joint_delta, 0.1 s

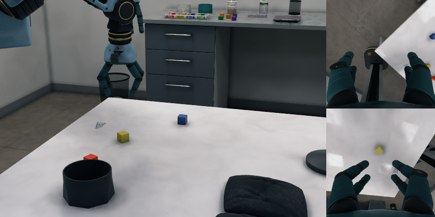R joints 32 127 -54 133 -70 57 41, 277 -421 149, 2 10 -100, -85 52 3, 49, tips 19 -33 131, 19 33 131, -19 33 131, -19 -33 131. L joints 93 0 -78 74 -90 103 -15, 451 -71 256, 0 0 -100, 0 -100 0, 112, tips 19 66 131, 19 -66 131, -19 -66 131, -19 66 131. Torso joints 640. Camera -161 -1527 505, 43 84 -33, 89 -46 -1

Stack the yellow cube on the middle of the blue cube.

R485470464500461466405501t500500501i500500500m500500500r500500500 L500499500499500500500500
